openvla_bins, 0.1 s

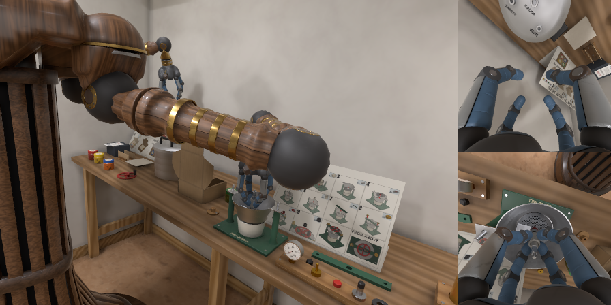R 88 173 925, -8 97 25, -34 -26 90, 18, tips 0 -20 179, 19 0 178, 0 18 179, -18 1 179. L -334 -340 1528, 6 84 54, -66 44 -61, 69, tips 0 45 179, 45 0 179, 0 -44 179, -44 0 178. Base. Camera 1304, 8 -97 -25

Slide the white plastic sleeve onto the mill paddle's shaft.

128 130 128 128 128 128 4 128 128 128 128 128 128 128 128 128 129 127 127 128 128 128 128 128 128 90 128 128 128 128 128 128 128 128 128 128 128 128 128 128 128
